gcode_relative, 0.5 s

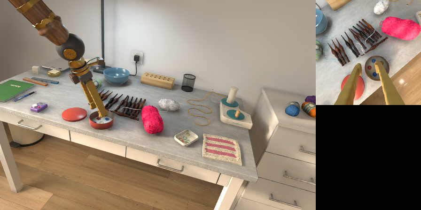R 886 73 59, 32 13 -94, 25 -97 -5, 57. Camera 667 -739 582, 48 72 -50, 86 -50 12

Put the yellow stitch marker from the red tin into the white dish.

G91 G1 X5.3 Y-22.9 Z20.7 A-2.1 B-0.8 C-12.2 S17.5
